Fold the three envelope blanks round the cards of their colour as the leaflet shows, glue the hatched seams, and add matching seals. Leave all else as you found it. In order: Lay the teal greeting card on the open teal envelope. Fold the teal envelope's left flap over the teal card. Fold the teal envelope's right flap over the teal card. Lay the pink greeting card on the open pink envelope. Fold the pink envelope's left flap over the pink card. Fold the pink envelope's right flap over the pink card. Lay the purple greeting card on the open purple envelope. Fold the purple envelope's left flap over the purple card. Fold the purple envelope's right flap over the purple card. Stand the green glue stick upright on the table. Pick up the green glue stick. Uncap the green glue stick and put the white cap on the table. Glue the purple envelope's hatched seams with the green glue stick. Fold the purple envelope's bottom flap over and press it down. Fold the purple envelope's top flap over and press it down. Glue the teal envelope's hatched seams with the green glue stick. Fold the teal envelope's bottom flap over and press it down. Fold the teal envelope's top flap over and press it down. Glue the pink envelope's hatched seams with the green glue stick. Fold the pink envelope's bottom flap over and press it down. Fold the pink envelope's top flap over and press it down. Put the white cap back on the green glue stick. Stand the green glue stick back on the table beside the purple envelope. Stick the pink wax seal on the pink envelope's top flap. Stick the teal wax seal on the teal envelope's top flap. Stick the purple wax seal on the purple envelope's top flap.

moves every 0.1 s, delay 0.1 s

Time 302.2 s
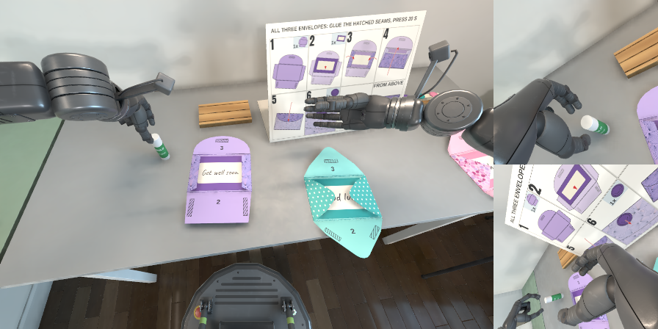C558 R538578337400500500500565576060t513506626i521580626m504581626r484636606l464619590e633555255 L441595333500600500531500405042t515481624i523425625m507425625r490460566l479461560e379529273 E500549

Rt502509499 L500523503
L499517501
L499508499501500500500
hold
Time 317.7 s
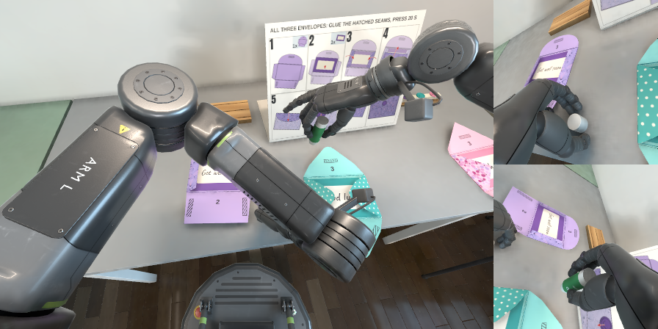C558 R542589326500600500406500533016t512537624i524567625m504568624r484636606l464619590e624552272 L519621288504600504562500421038t515480624i524427625m506427625r490459564l478461556e469552305 E500549

L493461505500504500500l500500502e485485504
L486466511500510500500l500500502
L480481518500516501500
L477490521500519501500e457495507
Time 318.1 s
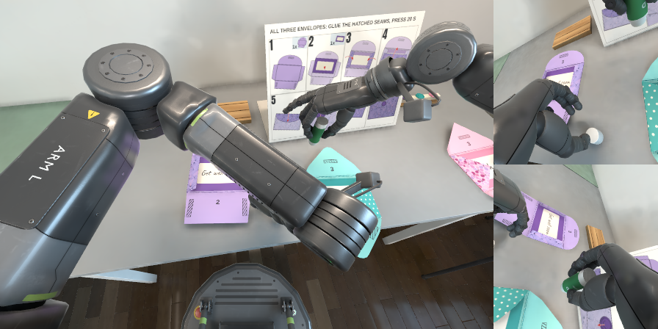C558 R542590326500600500406500533016t512537624i524567625m504568624r484636606l464619590e624552272 L515608293505600504553501415038t515480624i524427625m506427625r490460566l478461559e462547307 E500549

L476494522500519501500e451500506
L476495522500519501500
L477495522501519501500
L477495521501519501500
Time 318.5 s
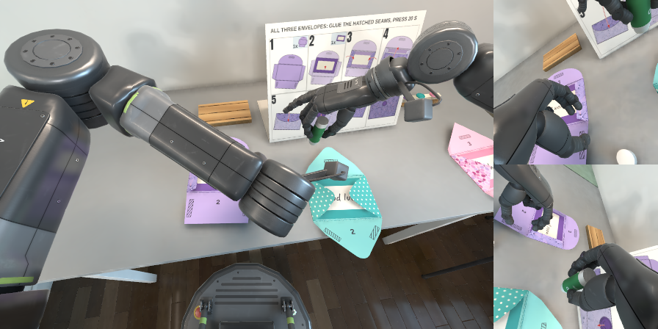C558 R542590326500600500406500533016t512537624i524567625m504568624r484636606l464619590e624552272 L505606302504600502526501404038t515480624i524427625m506427625r490460566l479461559e443544308 E500549

L477495521501519501500
L476495522500519500500
R497499499 L476495522500519500500
R486501498500501500500e496497507 L476494522500519501500
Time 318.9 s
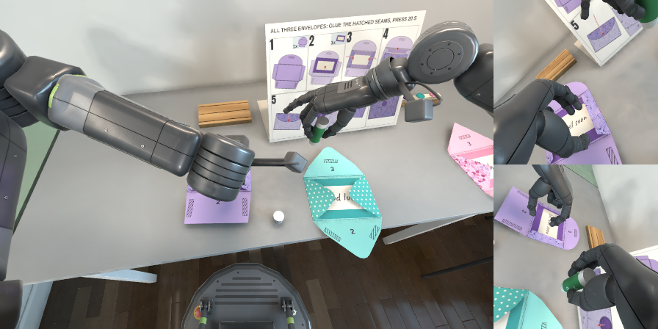C558 R542590326500600500406500533016t512537624i524567625m504568624r484636606l464619590e624552271 L496604312503600501498501400038t515480624i524427625m506427625r490460566l479461559e421540305 E500549

R475502497 L477494521501519501500e455494478
R470502497500501500500 L476495522500519501500
R469502497500502500500 L476495522500518500500
R470505497500502500500 L477496521500518500500
